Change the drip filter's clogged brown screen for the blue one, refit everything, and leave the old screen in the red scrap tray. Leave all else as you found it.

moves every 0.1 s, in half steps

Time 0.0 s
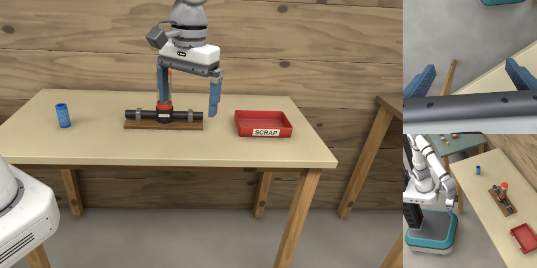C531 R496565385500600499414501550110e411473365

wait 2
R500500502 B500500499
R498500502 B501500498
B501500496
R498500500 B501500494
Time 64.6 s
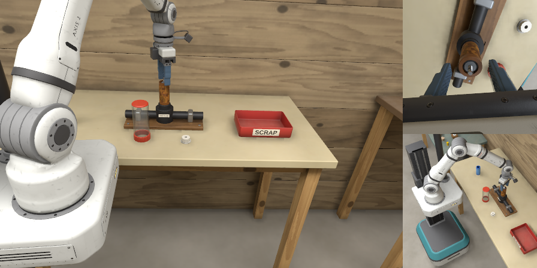C531 R471596498500600500543500410058e444488423

R500542498500500500495
R500518498
R500504500500500500495
R500500500500500500495
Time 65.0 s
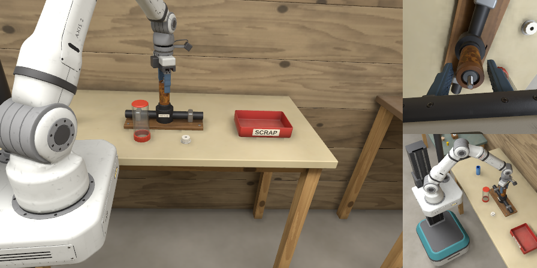C531 R470602497500600500543500410053e445490425

R500500500500500500495
R500498498500500500495
R500498498500500500495
R500500500500500500495
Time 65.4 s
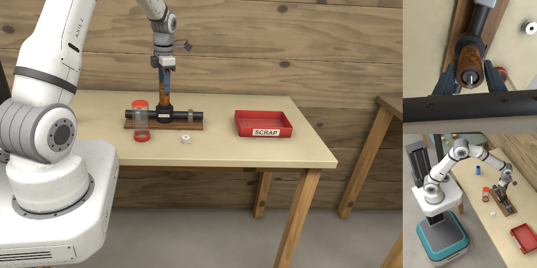C531 R471602497500600500543500410043e445490425

R500500500500500500495
R500500500500500500495
R500500500500500500495
R500500500500500500495
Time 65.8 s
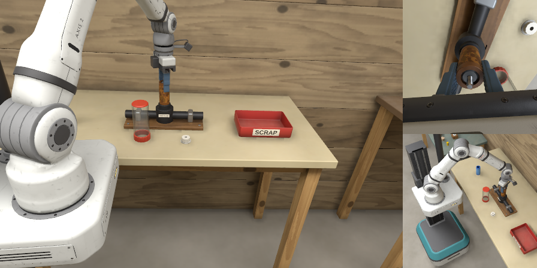C531 R471602497500600500543500410035e445490425

hold
R500500500500500500495
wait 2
R500470500
R500438500
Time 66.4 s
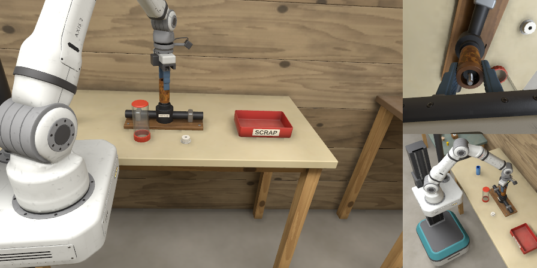C531 R471600497500600500543500410035e445489424

R500414500
R498406498
R500404500
R504410499
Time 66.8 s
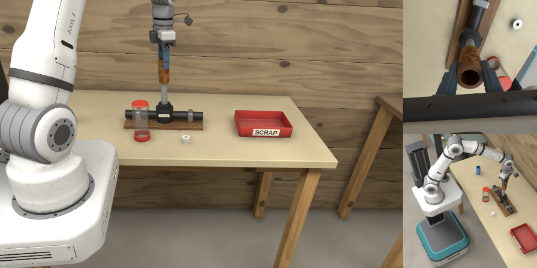C531 R471578497500600500543500410035e442484417

R527434498500506500500
R556462495500512500500
R588490495500516500500
R609512492500520500500
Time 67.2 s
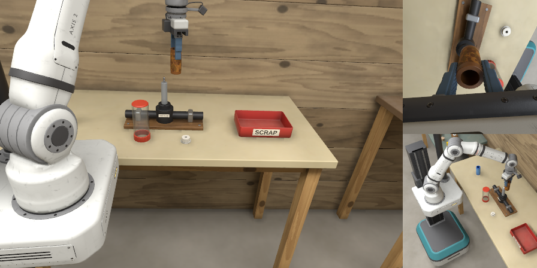C531 R484571496500600500534500406035e445484415

R617526492500522500500
R617534492500522500500
R615540491500520498500
R613544493500518498500
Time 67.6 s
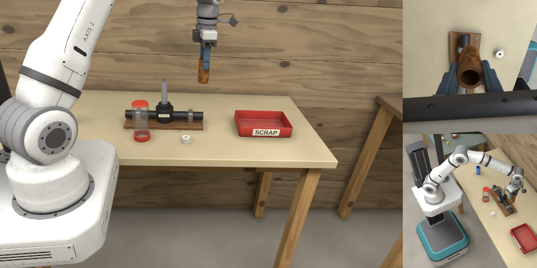C531 R509579495500600500519500402035e458491420

R611548492500518498500
R611550492500516500500
R611552492500516500500
R609554492500516498500
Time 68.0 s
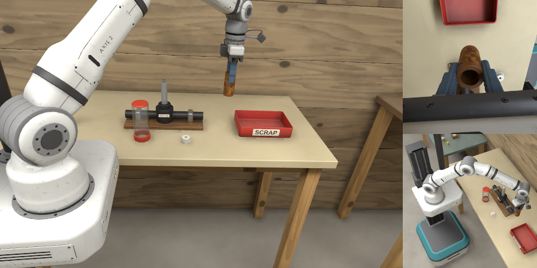C531 R533590493499600500507500400035e473503425

R605558493500514498500
R601562493500512498500
R592566493500512498500
R578568495500510498500
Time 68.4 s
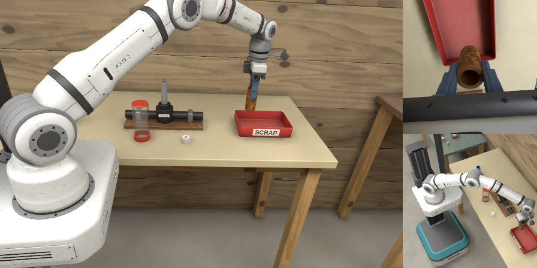C531 R554604492500600500498500400035e487520429

R549568498500506500500
R522566500
R504560501
R498554500
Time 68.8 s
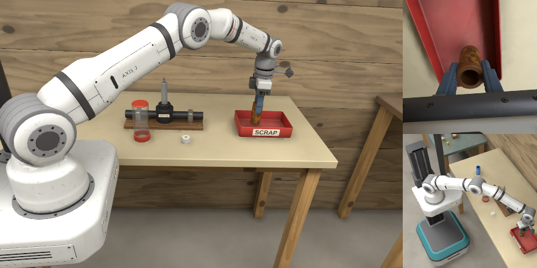C531 R558617492500600500496500400035e493531431

R498542500
R500530500
R500514500
R500504500
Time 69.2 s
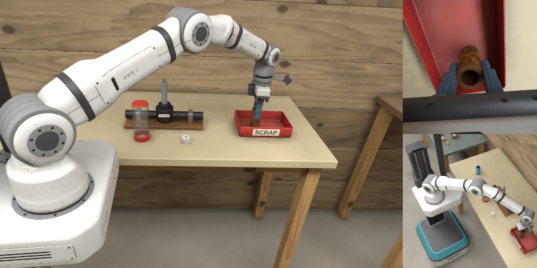C531 R558623492500600500496500400035e494534432

hold
hold
R500504500500500500515
hold
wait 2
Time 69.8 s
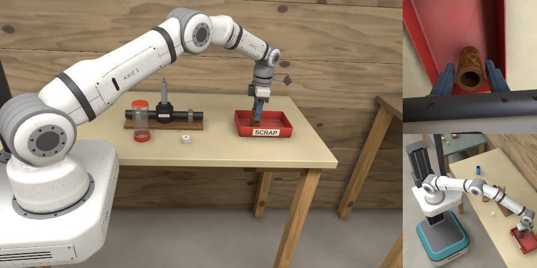C531 R558623492500600500496500400047e494534432

hold
hold
R500484500500500500508
R498456500
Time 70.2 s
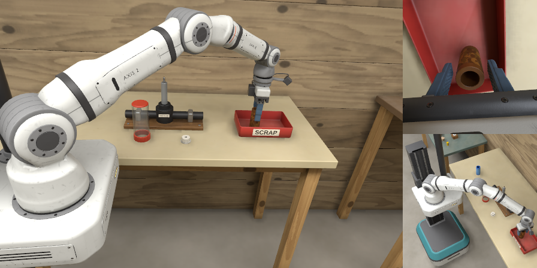C531 R558622492500600500496500400058e494534432

R490424498
R476404498500498500500
R452402498500494500500
R424410495500492500500
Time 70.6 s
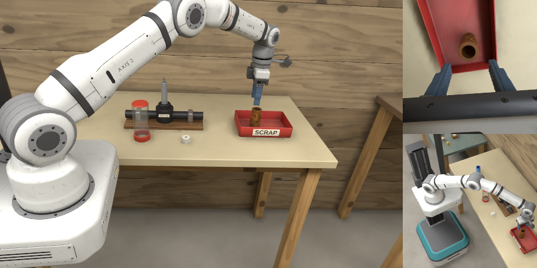C531 R553604492500600500498500400058e488521429

R404426494500490500500
R392440494500488500500
R387454495500486500500
R383462494500484502500
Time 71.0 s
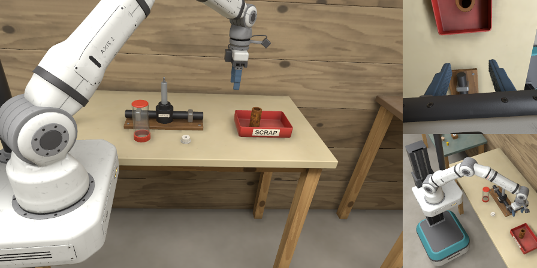C531 R531591490501600500507500400058e473502423

R380470492500484502500
R380476492500484502500
R377482493500482500500
R377486493500480500500
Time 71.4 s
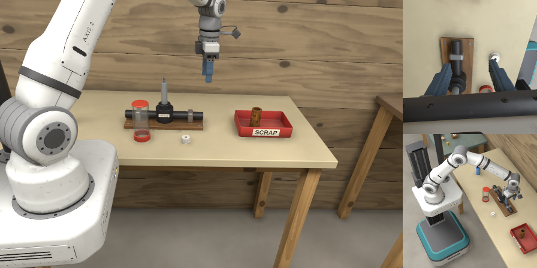C531 R509586489500600500517500401058e458489417

R377488493498480502500
R377492493500478502500
R377496493500476502500
R377498493500476500500
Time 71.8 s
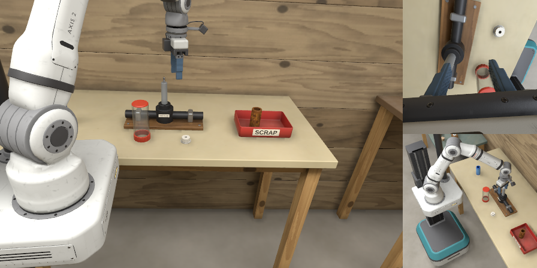C531 R479584487500600500535500406058e444482411

R377500493500476500500
R377504493500474502500
R377506493500472502500
R379510494500472502500
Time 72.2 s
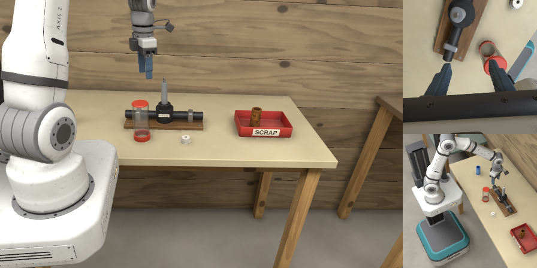C531 R453584485500600500552500415058e434478407

R377512493500472502500
R377516493500470502500
R379518496500470500500
R379520494500470500500
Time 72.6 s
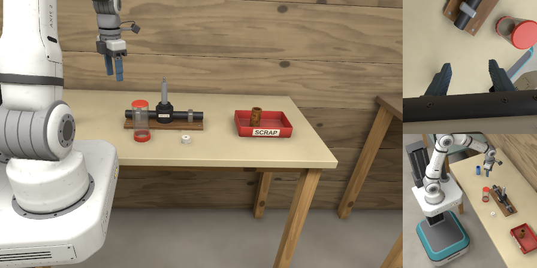C531 R427588483501600500569499428058e425477405

R379524496500470502500
R381530494500470502500
R383538494500472502500
R385544495500472502500
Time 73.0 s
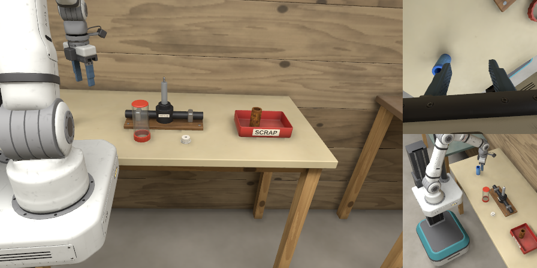C531 R402594481501600500583499445058e416479409

R391552496500474502500
R403564498500476502500
R427566498500482502500
R458560499
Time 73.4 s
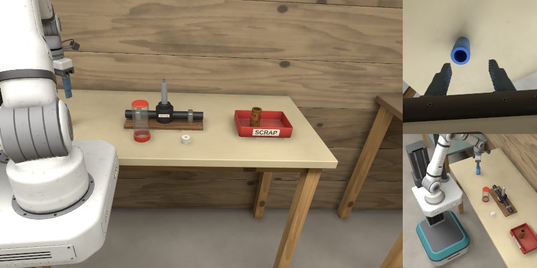C531 R383605480500600499591499459058e406484416

R482542501502496500500
R494520501
hold
hold
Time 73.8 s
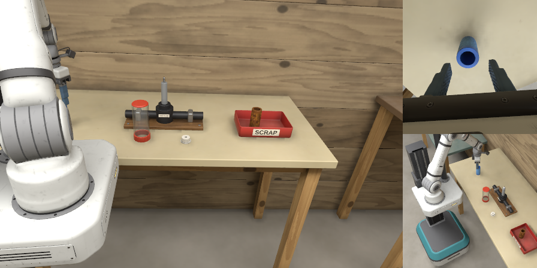C531 R379612480500600500592500462058e404486420

hold
hold
R501520508500502500500
R501540516
R502554514
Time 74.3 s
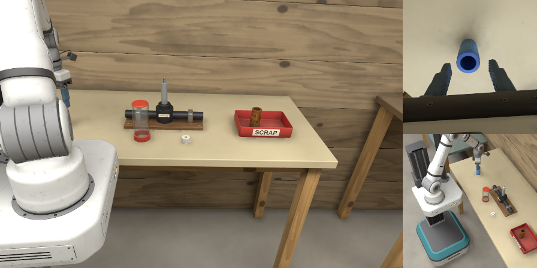C531 R379616482500600500592500461058e403489423

R501550506500500500495
R500532500
R500512500500500500495
R500500498500500500495
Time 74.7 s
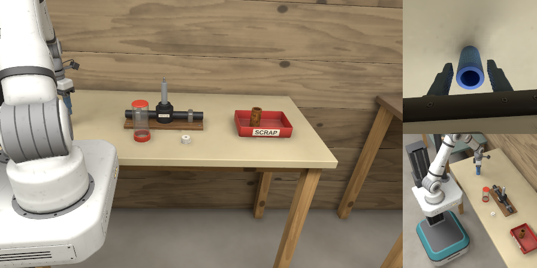C531 R379623483500600500592500461053e401492427

hold
hold
R500500500500500500495
hold
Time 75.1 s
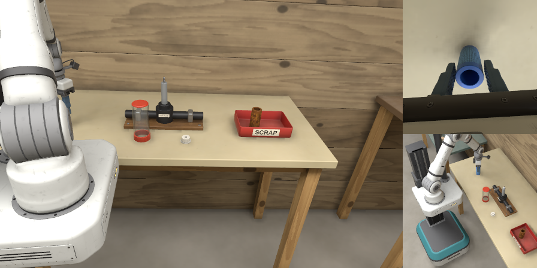C531 R379623482500600500592500461043e401492427

R500500500500500500495
hold
R500500500500500500495
hold
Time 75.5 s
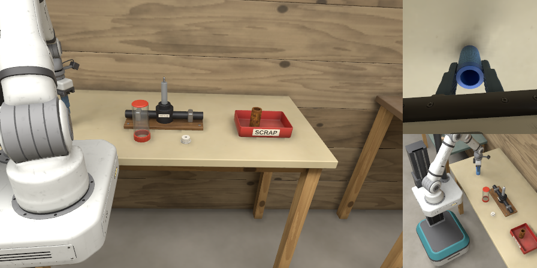C531 R379623482500600500592500461035e401492427

R500500500500500500495
hold
R502494500500500500495
R508472501500502500500
R518446503500504502504
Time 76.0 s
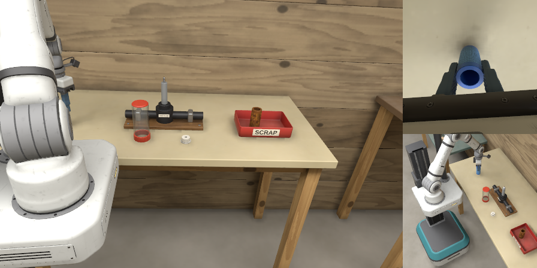C531 R380619483500600500592500460035e402491426

R542426505500510502500
R567418509500516500500
R587420513500520498500
R595424514500522498500
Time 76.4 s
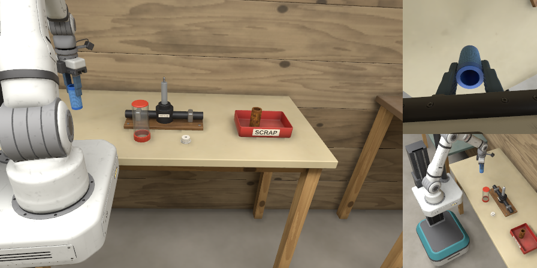C531 R395603485500600500586500449035e411484417

R597430514500524500500
R599434515500524500500
R601438515498524500500
R603440515498524498500
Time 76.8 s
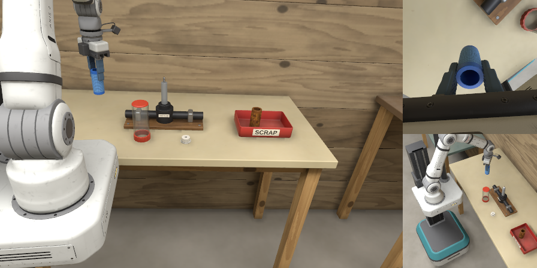C531 R416589489499600500576500435035e421479411

R605444516500526498500
R607446516500526498500
R607448516500524500500
R609452516500524500500
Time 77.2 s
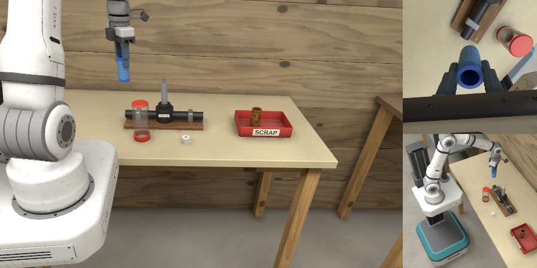C531 R436579492499600500564500423035e428478408

R611456517500524498500
R611462517500524498500
R609472516500522500500
R601486515500520500500
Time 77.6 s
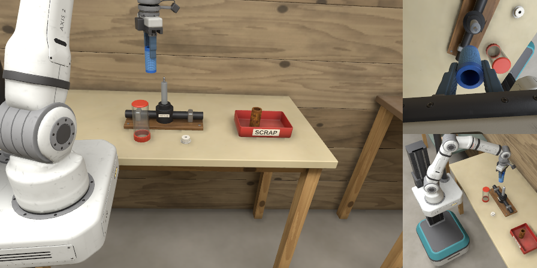C531 R462570496499600500548500412035e436480411

R575508513500514498500
R543522507500508498500
R518518503
R504506501500502500500
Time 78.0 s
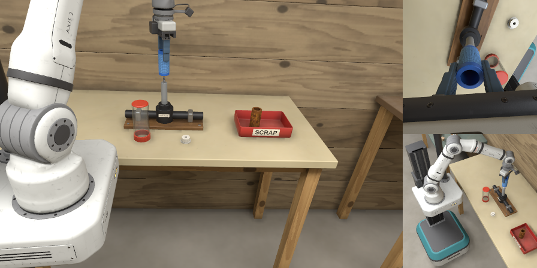C531 R471573497500600500543500410035e441483414

hold
R498500500
R500504500
R500520500
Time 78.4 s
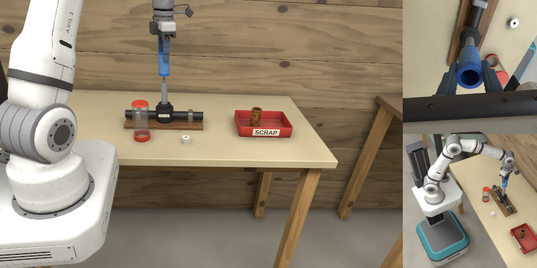C531 R471574497500600500543500410035e441483415

R500538500
R500542500
R502538500
R500548500
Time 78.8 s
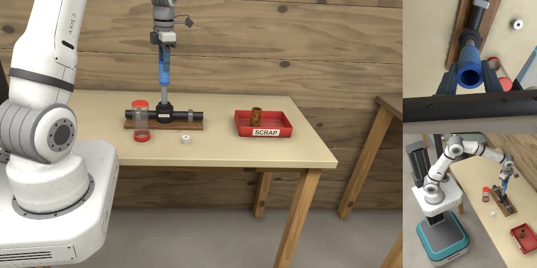C531 R471582497500600500543500410035e442484417

R500566500
R500578500
R500578500
R500560500
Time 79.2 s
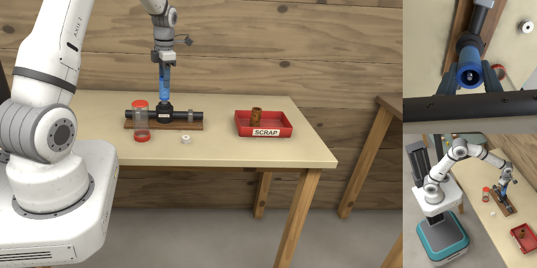C531 R471599497499600500543500410035e444488423

R500538500500500498500
R500516500
hold
R500504500
hold
R500504500500500500515
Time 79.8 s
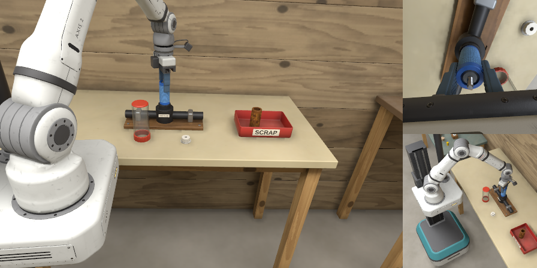C531 R471602497500600500543500410035e445490425

hold
hold
hold
hold
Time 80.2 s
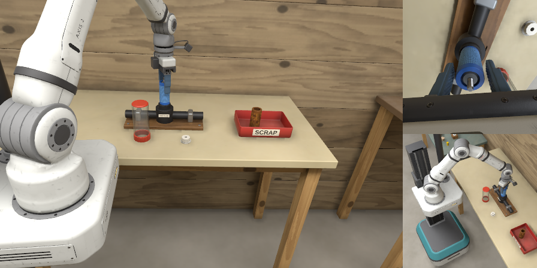C531 R471603497500600500543500410050e445490425

hold
R500494500
R500470500
R500440498
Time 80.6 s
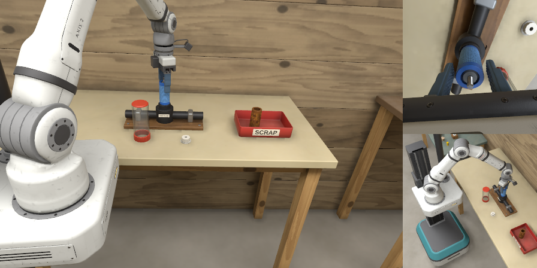C531 R471600497500600500543500410050e445489424

R503420494
R509416485500504500500
R527436460500510500500
R544464432500514500500
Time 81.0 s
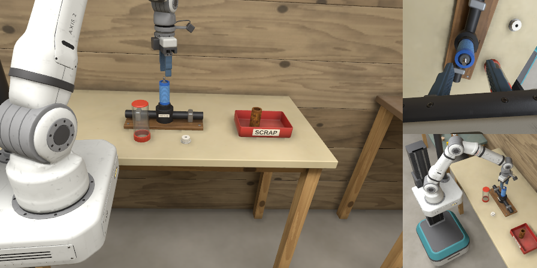C531 R473584494501600500540500408050e443484415

R557506414500518502500
R559542413500520500500
R554572420498520500500
R546590433498518500500
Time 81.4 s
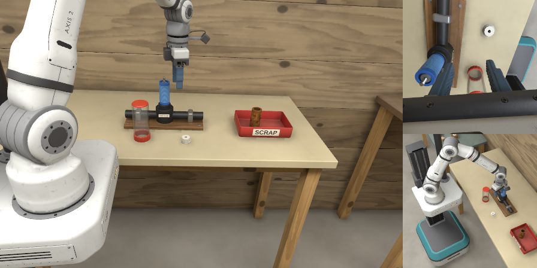C531 R484589478500600500528500404050e447481408

R538604446500514500500
R529612458500512498500
R519614471500508498500
R513612482500504500500
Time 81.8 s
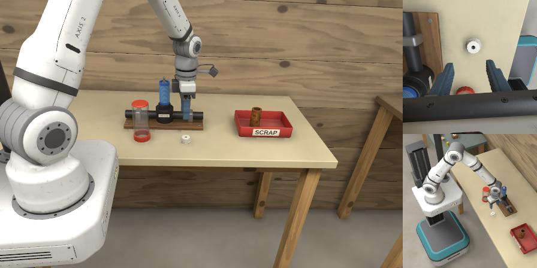C531 R492614466500600500518500402050e456487414

R508590491500502500500
R503562494
R500530498
R500510500
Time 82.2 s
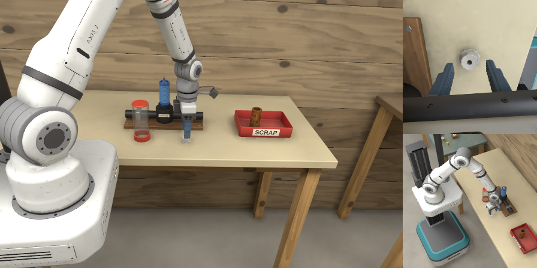C531 R493629465500600500517500401050e462493421

hold
hold
hold
R500524500
R498544500500500500460
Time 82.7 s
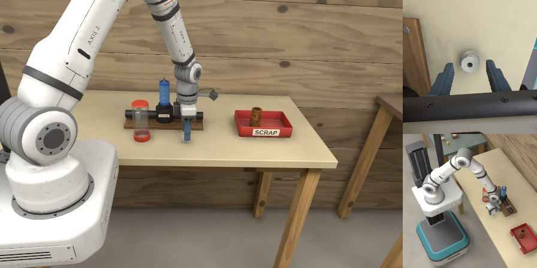C531 R493632465500600500517500401050e463494422

R498536500498500500460
R500510500500500500460
R500498500500500500461
hold
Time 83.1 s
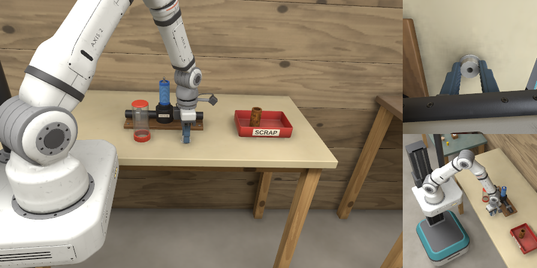C531 R493635465500600500517500401027e464497424

hold
R498494500
R498468500
R497436504
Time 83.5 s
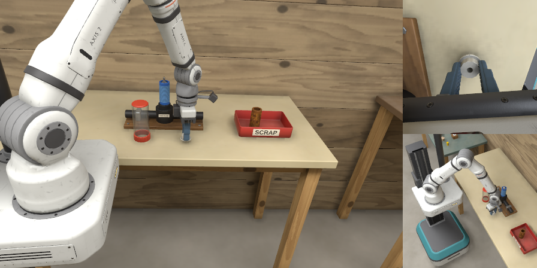C531 R492631465500600500517500401027e463495423

R492406509500498500500
R487386518500494500500
R479380529500492500500
R471382540500490500500
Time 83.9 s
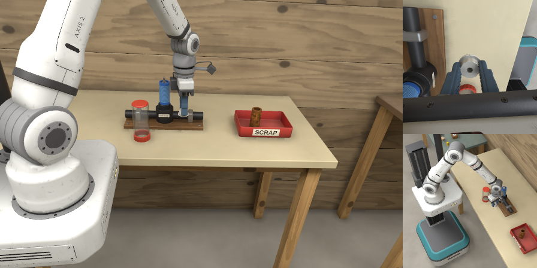C531 R490610469500600500521500402027e454485413

R465390551500486502500
R459396560500484502500
R454408569500482500500
R448420576500482500500
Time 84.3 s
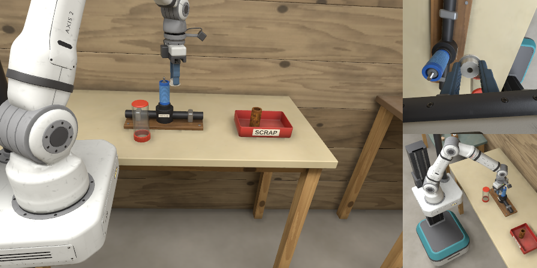C531 R480586483501600500533500406027e445481410

R446446580500482502500
R451476575500484502500
R465512553500488500500
R481532529502494500500
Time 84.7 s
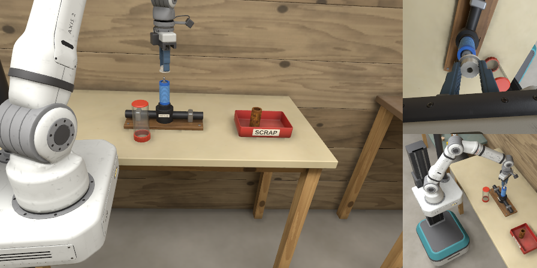C531 R471582496500600499542499409027e442484416

R494526511
R500510502
hold
hold
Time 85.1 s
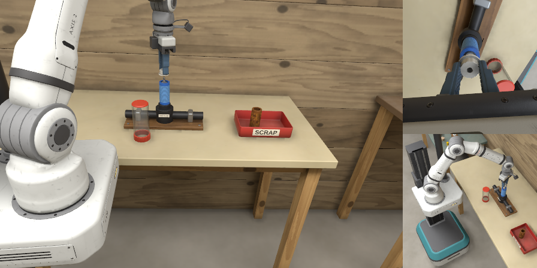C531 R471585497500600500543500410027e443485418

R500508500500492500500
R500516500500482500500
R500520500500480500500
R500516500500482500500
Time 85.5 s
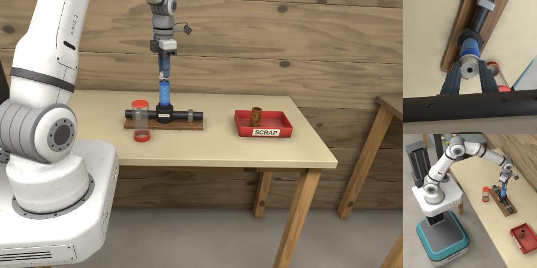C531 R471589497500600500553500415027e443486419

R500508500500488500500
hold
hold
R500508500
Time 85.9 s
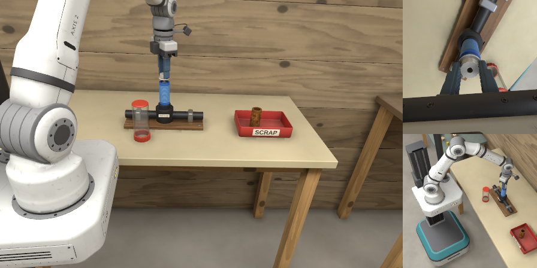C531 R471589497500600500556500417027e443486420

R500516500500508500500
R500514500500548500500
R500506500500590500500
R500502500500612500500
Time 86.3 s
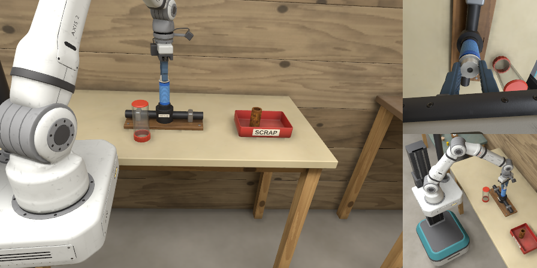C531 R471591497500600500515500401027e443487421

R500502500498618500500
R500502500498618500500
R500502500498618500500
R500502500498618500500
